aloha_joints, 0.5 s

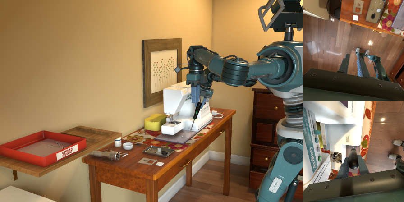R joints 56 32 -62 99 -133 93 -52, 521 -146 952, 30 -3 -95, -91 -29 -28, 25. L joints 92 77 -80 123 97 -99 46, 358 328 1095, 1 0 -100, 1 -100 0, 24. Torso joints 469. Base. Camera -138 1598 1382, 48 -85 -21, -87 -49 -2
[1.604, 1.348, -1.396, 2.138, 1.689, -1.734, 0.808, 0.22, 0.978, 0.557, -1.081, 1.722, -2.320, 1.622, -0.906, 0.23, 0.469, 0.000, 0.000, 0.000]

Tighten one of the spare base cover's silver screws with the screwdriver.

[1.604, 1.347, -1.396, 2.137, 1.688, -1.734, 0.808, 0.23, 0.862, 0.491, -0.922, 1.718, -2.429, 1.705, 0.027, 0.00, 0.469, 0.000, 0.000, 0.000]
